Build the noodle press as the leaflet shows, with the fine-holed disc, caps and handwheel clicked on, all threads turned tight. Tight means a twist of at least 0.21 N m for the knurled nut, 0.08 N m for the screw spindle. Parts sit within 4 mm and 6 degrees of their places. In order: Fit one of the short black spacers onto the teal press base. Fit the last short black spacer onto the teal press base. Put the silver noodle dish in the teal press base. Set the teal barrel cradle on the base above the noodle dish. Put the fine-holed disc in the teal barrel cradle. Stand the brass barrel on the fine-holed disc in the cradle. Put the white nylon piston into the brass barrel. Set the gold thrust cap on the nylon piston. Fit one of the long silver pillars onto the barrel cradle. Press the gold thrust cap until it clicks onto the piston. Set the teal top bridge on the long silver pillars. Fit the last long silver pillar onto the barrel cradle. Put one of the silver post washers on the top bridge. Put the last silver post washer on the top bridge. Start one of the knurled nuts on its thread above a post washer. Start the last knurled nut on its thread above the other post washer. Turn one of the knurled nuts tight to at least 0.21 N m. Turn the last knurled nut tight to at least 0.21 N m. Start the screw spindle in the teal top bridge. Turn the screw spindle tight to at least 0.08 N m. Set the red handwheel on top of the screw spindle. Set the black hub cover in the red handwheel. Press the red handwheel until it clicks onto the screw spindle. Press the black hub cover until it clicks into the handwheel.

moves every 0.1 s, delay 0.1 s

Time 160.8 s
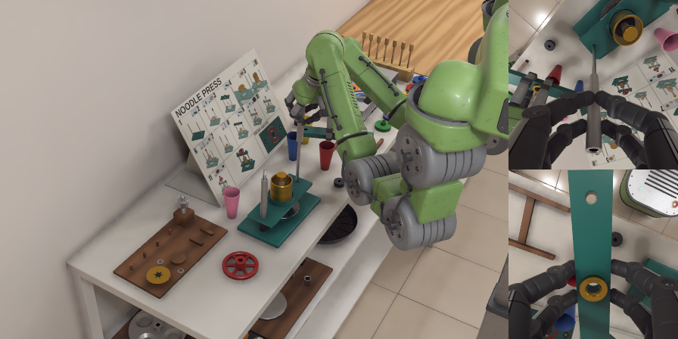C539 R559771628500600500485500401030t518477646i518523646m482523646r482477646e610730573 L533736596489592538404500473000t518508645i518494644m482487646r482515646e562718510

L500499499
hold
hold
L501503498
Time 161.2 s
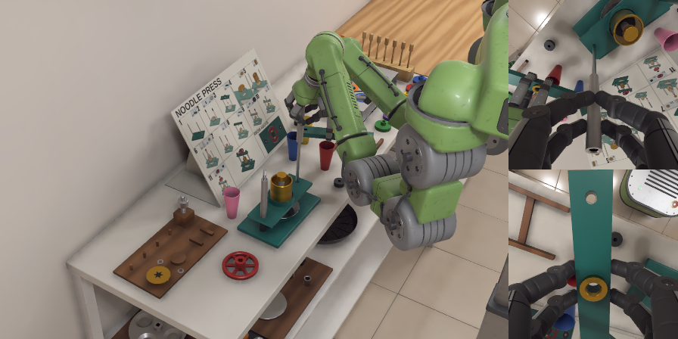C539 R559771628500600500485500401030t518477646i518523646m482523646r482477646e610730573 L533736596489592538404500473000t518508645i518494644m482487646r482515646e562719510

L500508498
L500515498
L500520498
L501526498
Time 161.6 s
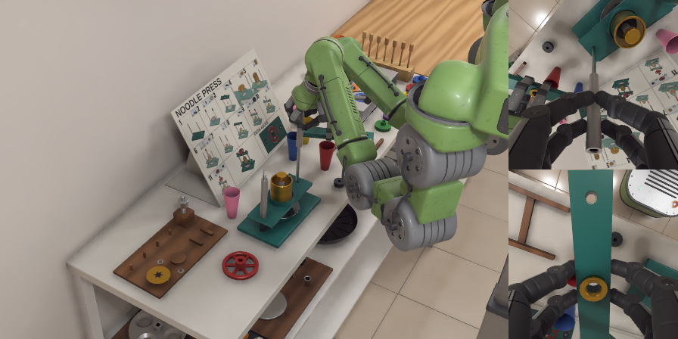C539 R559771628500600500485500401030t518477646i518523646m482523646r482477646e610730573 L533740596489592538404500473000t518508645i518494644m482487646r482515646e563721509

L501530498
L501532498
L501532498
L500532498
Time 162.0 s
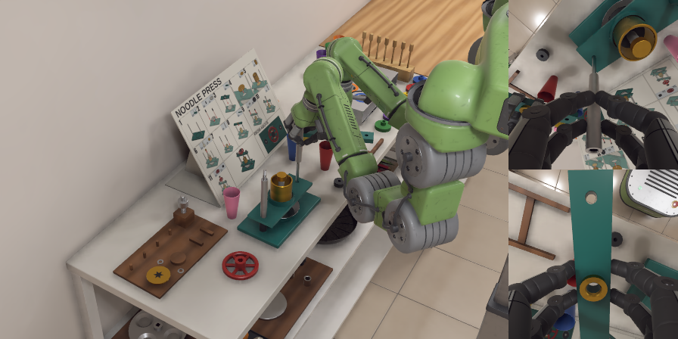C539 R559771628500600500485500401030t518477646i518523646m482523646r482477646e610730573 L533753596489592538404500473000t518508645i518494644m482487646r482515646e564727506

L500531498
L500527498
L501523498
L501516499
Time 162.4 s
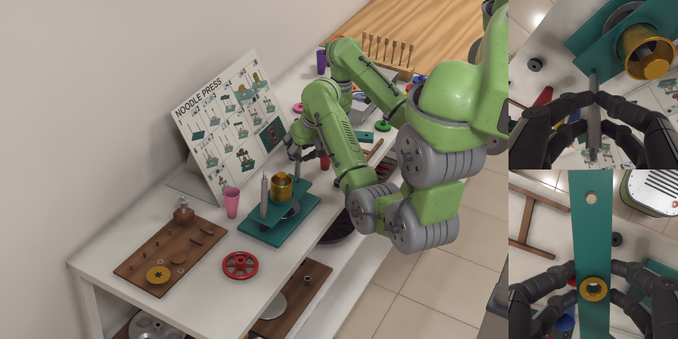C539 R559771628500600500485500401030t518477646i518523646m482523646r482477646e610730573 L533766596489592538404500473000t518508645i518494644m482487646r482515646e565732503

L501509499
L500502499
hold
L500499498
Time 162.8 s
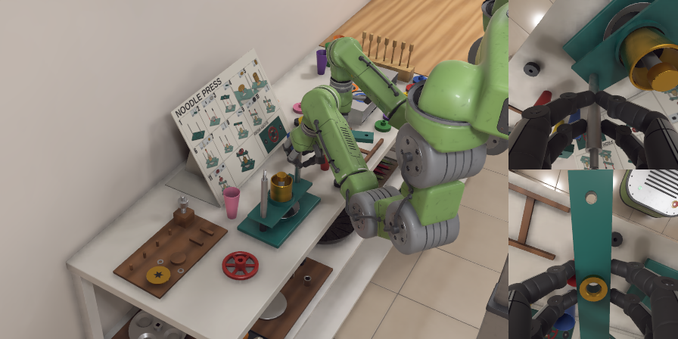C539 R559771628500600500485500401030t518477646i518523646m482523646r482477646e610730573 L533770596489592538404500473000t518508645i518494644m482487646r482515646e565734502

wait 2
Lt500502500i500498500m500504498r500496498
Lt500508501i500490502m500497500r500501500
Lt500512501i500486502m500492500r500505500
Lt500510501i500487502m500492500r500506500
Lr500505501
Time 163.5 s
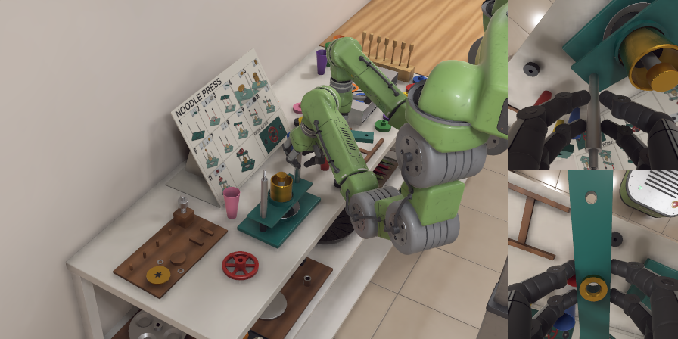C539 R559771628500600500485500401030t518477646i518523646m482523646r482477646e610730573 L533770596489592538404500473013t518516646i518487646m482484646r482517646e565734502

Lr500502501
Ri500470487m500470487
hold
hold
L502490493
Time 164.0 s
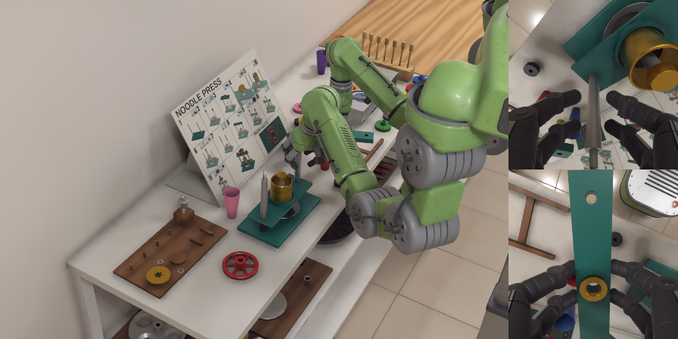C539 R559771628500600500485500401030t518477646i518523646m482523646r482477646e610730573 L533770596489592538404500473026t518521646i518479646m482479646r482521647e565734502

L504481486
L504478483500499500500
L501482480500497500500
L495487471500492500500
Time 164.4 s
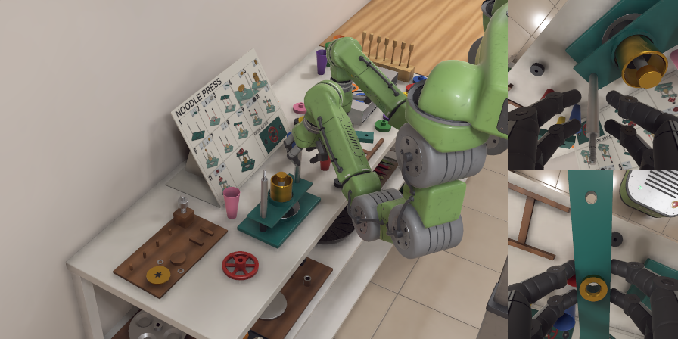C539 R559771628500600500485500401030t518477646i518523646m482523646r482477646e610730573 L534763591489592538404500472026t518521646i518479646m482479646r482521647e566733500

L489493460500487500500
L484497449500483500500
L480498442500481500500
L477499439499480500500
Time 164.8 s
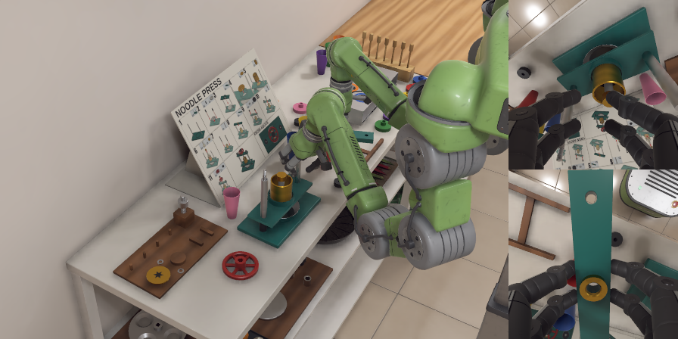C539 R559771628500600500485500401030t518477646i518523646m482523646r482477646e610730573 L528760574481591536411500454026t518521646i518479646m482479646r482521647e568736489

L475500439499480500500
L473502441499482500500
L471504442499483500500
L469505442499484500500
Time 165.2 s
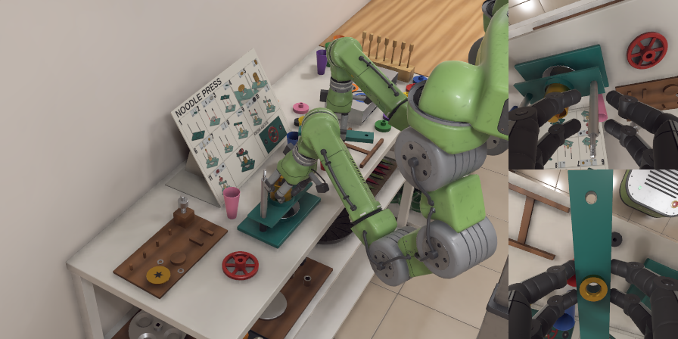C539 R559771628500600500485500401030t518477646i518523646m482523646r482477646e610730574 L517760549473592530426501432026t518521646i518479646m482479646r482521647e573738475

L468506443499486500500
L466508444499487500500
L464509445499487500500
L464509446499487500500
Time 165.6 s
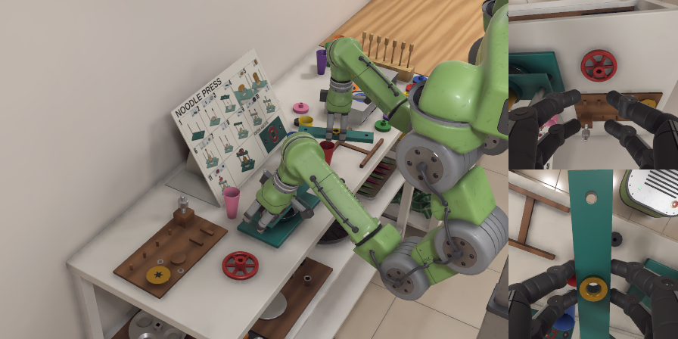C539 R559771628500600500485500401030t518477646i518523646m482523646r482477646e610730574 L504763526469592524441501419026t518521646i518479646m482479646r482521647e577739468

L464509446499487501500
L464509446499486501500
L465509445499485500500
L465508445499484500500
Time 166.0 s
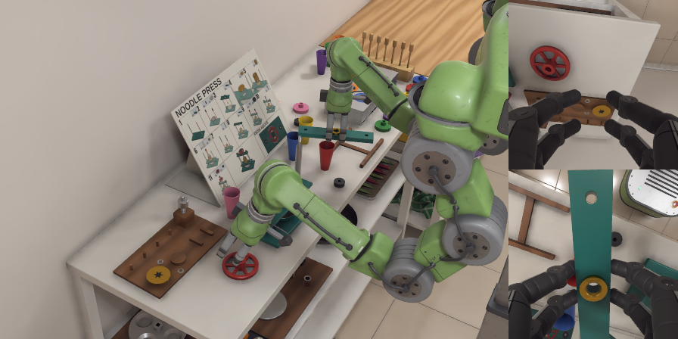C539 R559771628500600500485500401030t518477646i518523646m482523646r482477646e610730574 L489767504465592518457501410026t518521646i518479646m482479646r482521647e577740468

L465508445499483500500
L467508447499483501500
Rt500520493 L470506450499484501500
L477505461499487501500
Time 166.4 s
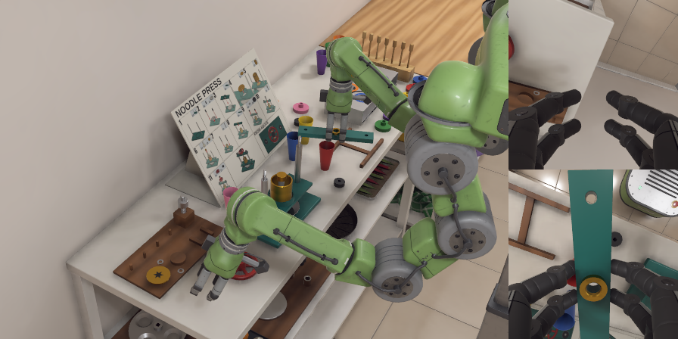C539 R559771628500600500485500401030t518477646i518523646m482523646r482477646e610730574 L474770482462592509479501402026t518521646i518479646m482479646r482521647e570741469

L484503472499491501500
L493501486499495501500
L498500494
hold
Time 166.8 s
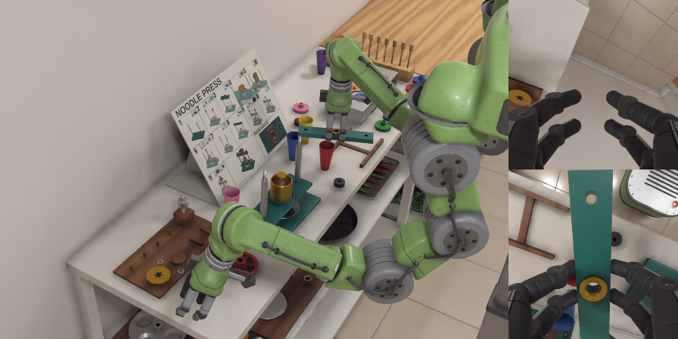C539 R559771628500600500485500401030t518477646i518523646m482523646r482477646e610730573 L468771472461592504490500401026t518521646i518479646m482479646r482521647e565741468

L501499500500500500500
L501499500
hold
hold
hold
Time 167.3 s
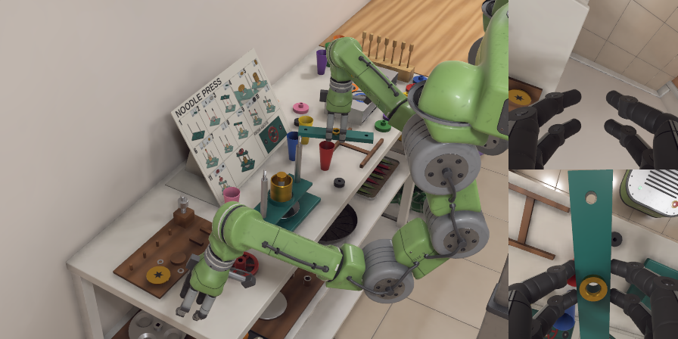C539 R559771628500600500485500401030t518477646i518523646m482523646r482477646e610730573 L468771472461592504490500401026t518521646i518479646m482479646r482521647e565741468

L501500500
R502499500 L501500501
hold
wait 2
B500498496
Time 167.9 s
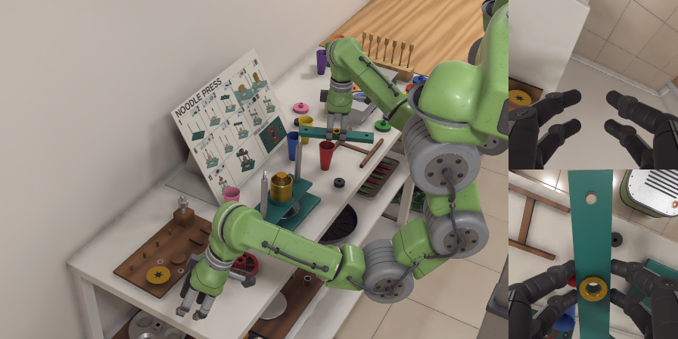C539 R559771628500600500485500401030t518477646i518523646m482523646r482477646e610730574 L468771473461592504490500401026t518521646i518479646m482479646r482521647e565741468

B501495483
B503490466
B504485449
B505482438
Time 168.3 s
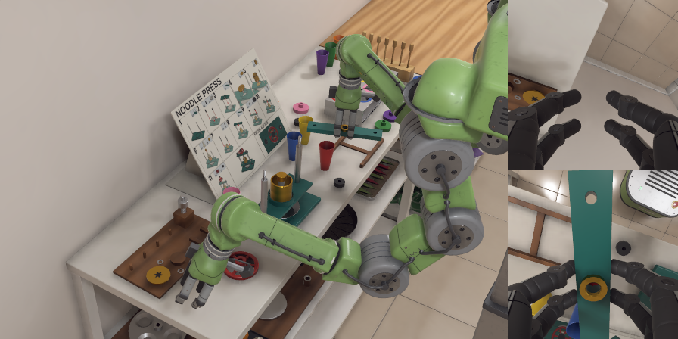C539 R568771633501600500478501402030t518477646i518523646m482523646r482477646e614730576 L467772485461592507483501401026t518521646i518479646m482479646r482521647e564741473

B505480432
B505480433
B505481438
B504485449
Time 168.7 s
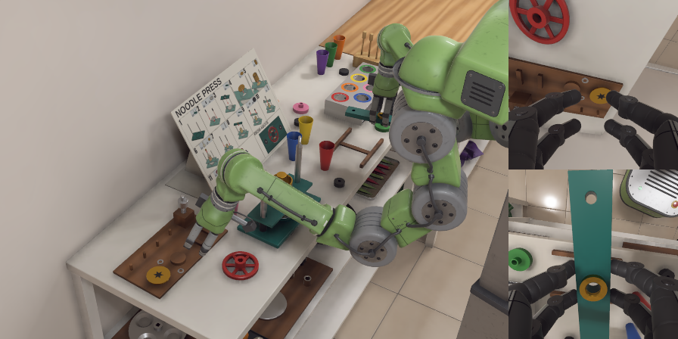C539 R599772650500600500460500408030t518477646i518523646m482523646r482477646e631730584 L471771524463592514465500406026t518521646i518479646m482479646r482521647e563741491

B502490464
B501496482
hold
hold
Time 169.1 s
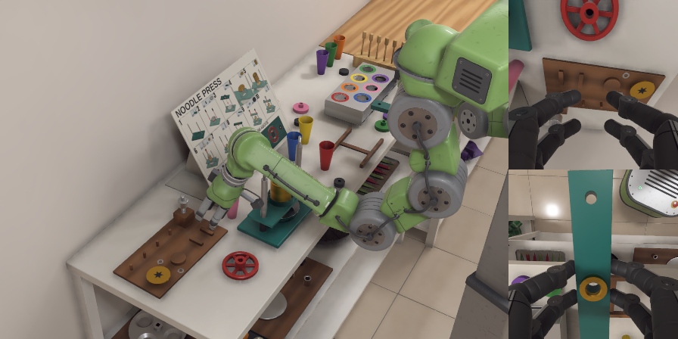C539 R614772655500600500452500412030t518477646i518523646m482523646r482477646e642730586 L476771541464592517457499410026t518521646i518479646m482479646r482521647e564741503

hold
hold
hold
hold
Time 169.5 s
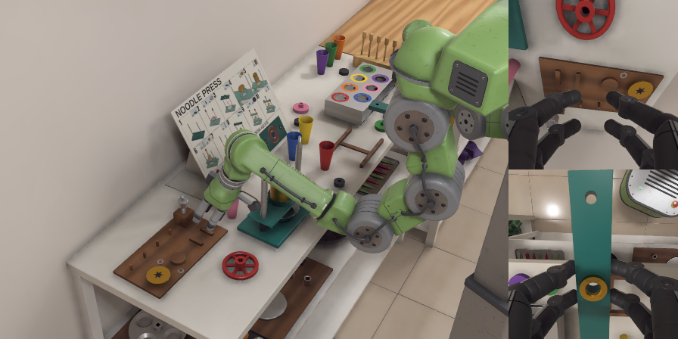C539 R612771654501600500452500412030t518477646i518523646m482523646r482477646e642730586 L474772539465592517457500410026t518521646i518479646m482479646r482521647e564741502

hold
hold
hold
Lt500501501i500499501m500499501r500501500
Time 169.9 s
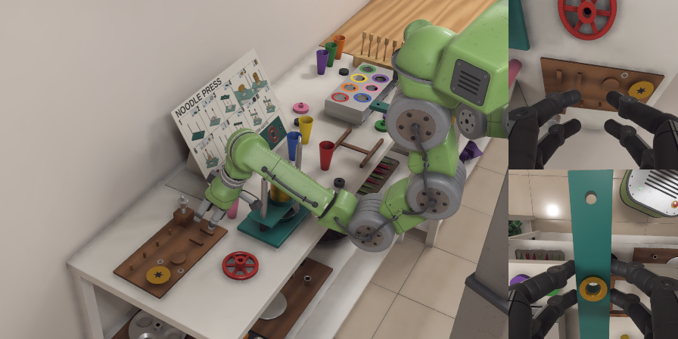C539 R613771655500600500452500412030t518477646i518523646m482523646r482477646e642730586 L475771540464592517457500410026t518521646i518479646m482479646r482521647e564741502

Lt500512504i500488504m500489504r500512503
Lt500527505i500470504m500470505r500530504
Lt500541502i500456501m500456501r500544501
Lt500538497i500459496m500460496r500541496
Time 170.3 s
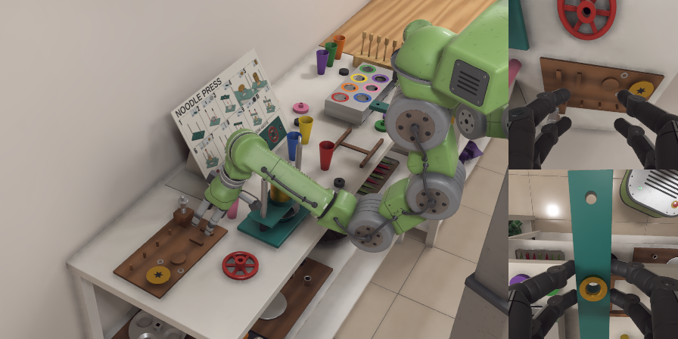C539 R613771655500600500452500412030t518477646i518523646m482523646r482477646e642730587 L475771540464592517457500410065t518541651i518460651m482459652r482540651e564741502

Lt500526495m500475495
hold
hold
hold
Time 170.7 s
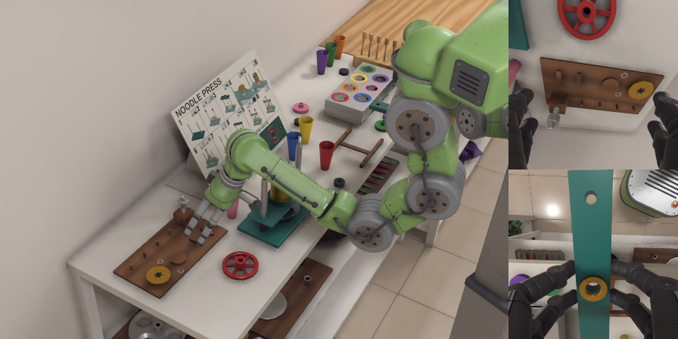C539 R613771655500600500452500412030t518477646i518523646m482523646r482477646e642730587 L475771540464592517457500410126t518574647i518427647m482427647r482573647e564741502

hold
R491494492500496500500 L494502498500494500500t500492500i500504500m500504500r500495500
R480490483500491500500e495491493 L487506497500488501500t500487500i500510500m500510500r500489500e495501502
R467484474500485500500 L482509496501483501500i500512500m500511500r500488500e489502505
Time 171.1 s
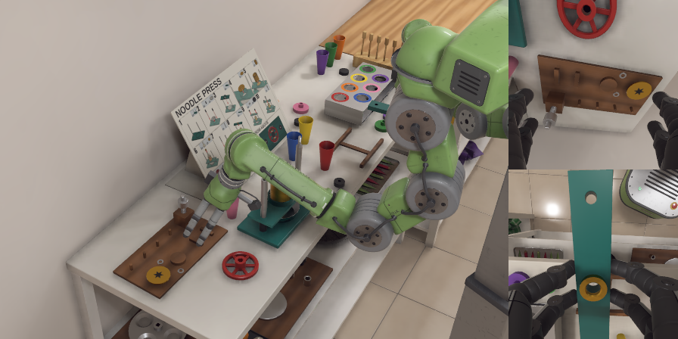C539 R610770653500600500455500410030t518477646i518523646m482523646r482477646e641730586 L473772539463592515462500408125t518569647i518429647m482429647r482571647e564741503

R458480468500481499500 L478510495501480501500t500492499i500511499m500510499r500489499
R452477465500477499500 L474512494500476502500t500494500i500511500m500510500r500488500
R451476466499475500500 L471514494500473502500t500495500i500511500m500510500r500488500
R450475468499472500500 L470516495500471502500t500495500i500512500m500511500r500487500
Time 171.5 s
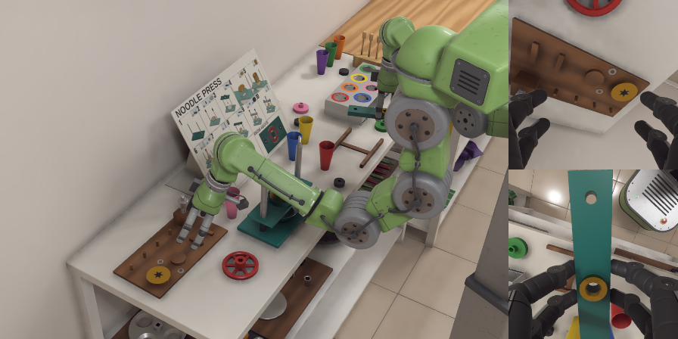C539 R592762640502600501483501402030t518477646i518523646m482523646r482477646e637725582 L463777537459591503492500400098t518558647i518444647m482443647r482555646e558742505

R449473469499470501500 L471516494500470502500t500494500i500512499m500511500r500488496
R449473469499469501500e477469498 L472516494500470503500t500493500i500512494m500511496r500488491e485498508
R450474468499469501500e475469497 L474517494499470503500t500492500i500512488m500511491r500487485
R452476464499469501500e475475496 L476518495499470502500t500491498i500512486m500512485r500489488
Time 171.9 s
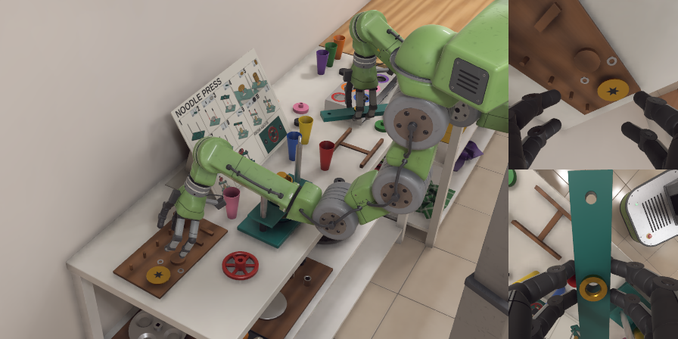C539 R571752627502600500526500403030t518477646i518523646m482523646r482477646e628716581 L450785535458590485534500406074t518550647i518460643m482458645r482538640e547740511

R454480461499471501500e475482494 L479518496499471501500t500491494i500510490m500511488r500489493
R456484457500474501500e475484491 L484517497499476502500t500491491i500510495m500510493r500490498e472485515
R458487454500476501500e476485489 L488516498499481502500t500490487i500509498m500510497r500494499
R460490451499478501500 L493515498500486501500t500489490i500506500m500506499r500495500
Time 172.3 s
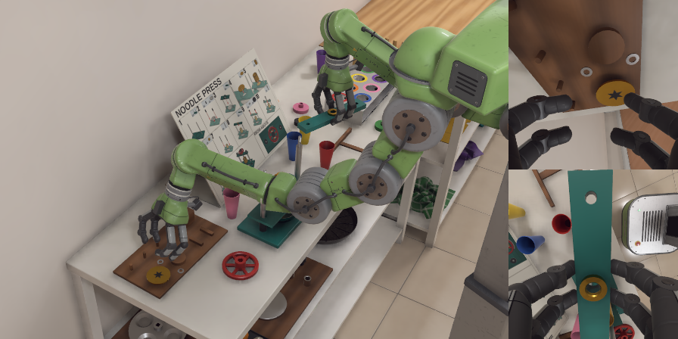C539 R551745611502600500562499422030t518477646i518523646m482523646r482477646e617707578 L442793533466589469567499426048t518537639i518473631m482472631r482525631e534736518

R464495450499480501500e478487486 L496513498500490501500t500491494i500505500m500506500r500497500
R470498455499484501500e482488486 L498506499t500493498m500504500
R477502463500488501500 Lt500493499
R486506477500493501500 Lt500497499i500502499m500501499r500498499
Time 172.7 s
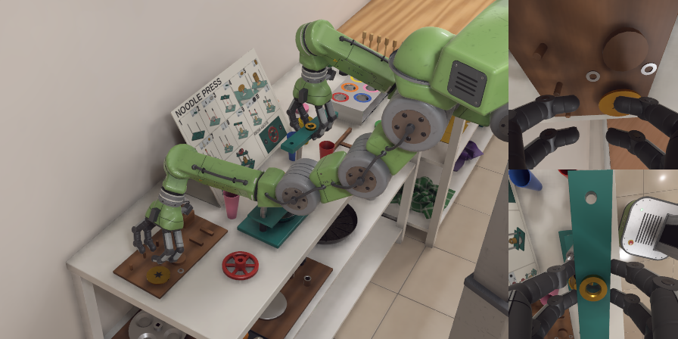C539 R536744591501600500581499441030t518477646i518523646m482523646r482477646e608701572 L439798532469588464576500434031t518526631i518479631m482479631r482521631e528732521

R495507489 Lt500496498i500505498m500505498r500495498
R500505497 Lt500497500i500499500m500501500r500499500
Lt500498499i500502499m500503499r500498499
Lt500499501i500498501m500498501r500502501
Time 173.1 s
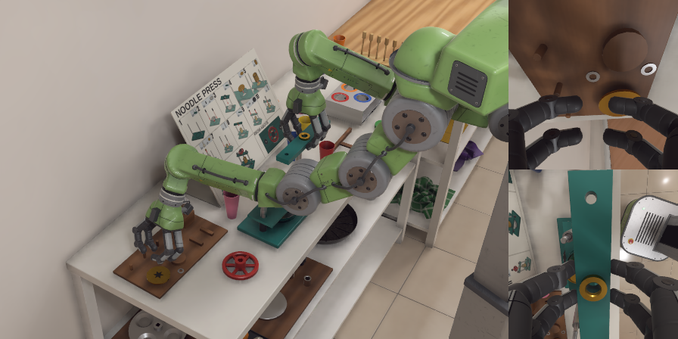C539 R533747586501600500583499444030t518477646i518523646m482523646r482477646e606702569 L440797532469588465575500434024t518521630i518481630m482481630r482518630e528732521

hold
L501499499i500498501
R502498500
hold
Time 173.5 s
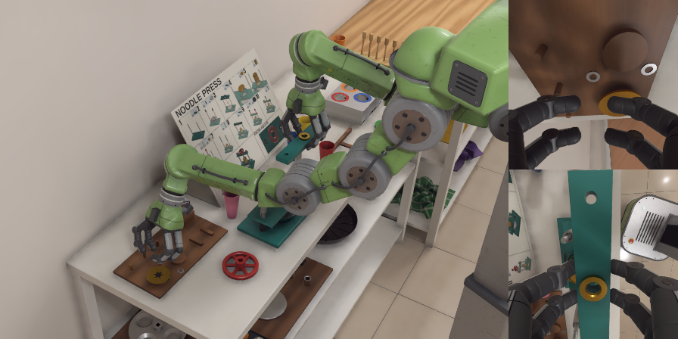C539 R533747586501600500583499444030t518477646i518523646m482523646r482477646e606703569 L439798532469588465575500434025t518520631i518480631m482480631r482520630e528732521

R503498501
hold
hold
hold
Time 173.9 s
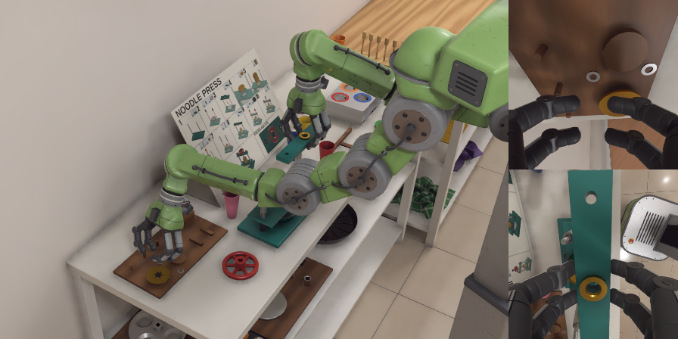C539 R533747587501600500583499444030t518477646i518523646m482523646r482477646e606703570 L439798532469588465575500434025t518520631i518480631m482480631r482520630e528732521

R493501497 L502509500
R484503494 L502519501
R478504492500499500500 L502520501
R478505493 L500513501
